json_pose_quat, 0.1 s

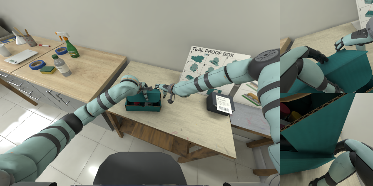R 540 -137 43, 19 10 -98, 74 64 21, 70, tips 13 -2 104, 18 81 105, 3 81 105. L 474 -42 121, -7 -42 -91, -100 3 6, 71, tips 12 4 105, 18 -78 107, 4 -82 105. Base. Head 0 48. Camera 103 -1 593, 62 0 -78, 0 -100 0
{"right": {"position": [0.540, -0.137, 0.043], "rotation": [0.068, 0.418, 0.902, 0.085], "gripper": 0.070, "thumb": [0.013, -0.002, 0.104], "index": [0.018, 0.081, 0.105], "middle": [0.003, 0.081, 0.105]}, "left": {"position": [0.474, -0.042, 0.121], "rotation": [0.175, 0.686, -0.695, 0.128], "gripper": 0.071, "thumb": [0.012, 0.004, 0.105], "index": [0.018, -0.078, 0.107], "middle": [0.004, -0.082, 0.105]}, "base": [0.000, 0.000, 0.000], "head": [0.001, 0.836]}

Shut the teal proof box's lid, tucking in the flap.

{"right": {"position": [0.539, -0.136, 0.042], "rotation": [0.067, 0.417, 0.903, 0.085]}, "left": {"position": [0.478, -0.042, 0.112], "rotation": [0.157, 0.682, -0.699, 0.145], "gripper": 0.056, "thumb": [0.011, -0.002, 0.106], "middle": [0.004, -0.079, 0.106]}, "head": [0.004, 0.836]}
